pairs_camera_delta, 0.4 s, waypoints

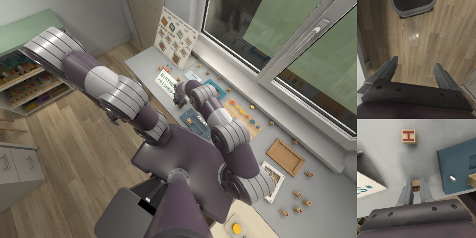R 11 -102 898, -1 36 93, 53 79 -30, 21. L -334 -3 741, 0 36 93, -80 56 -22, 94. Base. Camera 818, 0 -36 -93

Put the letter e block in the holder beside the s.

R: position x=+1 y=-28 z=-77 grip=-21 | L: position x=+0 y=+0 z=+0 rotation rx=+0.1 ry=+0.0 rz=+0.0
